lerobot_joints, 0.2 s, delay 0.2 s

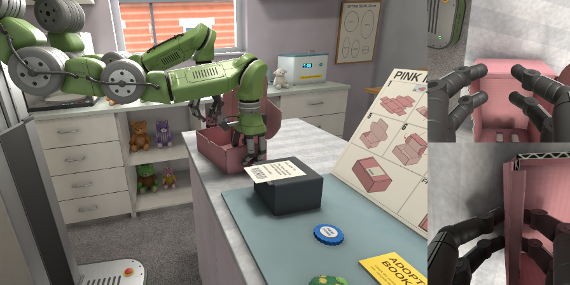R joints -3 26 40 30 40 -118 -65, 630 -168 881, 0 1 -100, -30 95 1, 4, tips 19 2 142, 18 22 143, -18 22 143, -18 2 142. L joints -19 4 73 34 56 -143 -87, 536 42 970, 0 0 -100, 95 30 0, 26, tips 19 21 146, 18 -21 147, -18 -21 146, -18 21 147. Torso joints 735. Base. Camera 441 -850 1208, 12 93 -35, 99 -14 -5
{"right_j1.pos": -2.8, "right_j2.pos": 25.9, "right_j3.pos": 40.2, "right_j4.pos": 30.3, "right_j5.pos": 40.5, "right_j6.pos": -118.4, "right_j7.pos": -64.7, "right_grip.pos": 3, "right_thumb_x.pos": 18.6, "right_thumb_y.pos": 1.6, "right_thumb_z.pos": 142.1, "right_index_x.pos": 18.4, "right_index_y.pos": 21.7, "right_index_z.pos": 143.0, "right_middle_x.pos": -18.4, "right_middle_y.pos": 21.9, "right_middle_z.pos": 143.2, "right_ring_x.pos": -18.4, "right_ring_y.pos": 2.0, "right_ring_z.pos": 142.4, "left_j1.pos": -18.8, "left_j2.pos": 3.6, "left_j3.pos": 73.0, "left_j4.pos": 33.8, "left_j5.pos": 56.3, "left_j6.pos": -142.8, "left_j7.pos": -87.3, "left_grip.pos": 20, "left_thumb_x.pos": 18.6, "left_thumb_y.pos": 20.9, "left_thumb_z.pos": 146.5, "left_index_x.pos": 18.4, "left_index_y.pos": -20.7, "left_index_z.pos": 146.6, "left_middle_x.pos": -18.4, "left_middle_y.pos": -20.7, "left_middle_z.pos": 146.5, "left_ring_x.pos": -18.4, "left_ring_y.pos": 20.9, "left_ring_z.pos": 146.7, "t1.pos": 735.1, "forward.pos": 0.0, "left.pos": 0.0, "turn_left.pos": 0.0}

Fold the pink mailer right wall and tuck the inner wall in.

{"right_j1.pos": -2.8, "right_j2.pos": 25.1, "right_j3.pos": 40.4, "right_j4.pos": 30.6, "right_j5.pos": 40.0, "right_j6.pos": -118.4, "right_j7.pos": -64.6, "right_grip.pos": 8, "right_thumb_x.pos": 18.6, "right_thumb_y.pos": -2.0, "right_thumb_z.pos": 141.9, "right_index_x.pos": 18.4, "right_index_y.pos": 24.5, "right_index_z.pos": 143.4, "right_middle_x.pos": -18.4, "right_middle_y.pos": 24.0, "right_middle_z.pos": 143.5, "right_ring_x.pos": -18.4, "right_ring_y.pos": -1.5, "right_ring_z.pos": 142.7, "left_j1.pos": -18.8, "left_j2.pos": 3.2, "left_j3.pos": 73.4, "left_j4.pos": 33.9, "left_j5.pos": 56.4, "left_j6.pos": -143.0, "left_j7.pos": -87.2, "left_grip.pos": 20, "left_thumb_x.pos": 18.6, "left_thumb_y.pos": 20.6, "left_thumb_z.pos": 146.5, "left_index_x.pos": 18.4, "left_index_y.pos": -21.1, "left_index_z.pos": 146.7, "left_middle_x.pos": -18.4, "left_middle_y.pos": -20.5, "left_middle_z.pos": 146.5, "left_ring_x.pos": -18.4, "left_ring_y.pos": 21.1, "left_ring_z.pos": 147.0, "t1.pos": 734.8, "forward.pos": -0.1, "left.pos": 0.0, "turn_left.pos": 0.0}
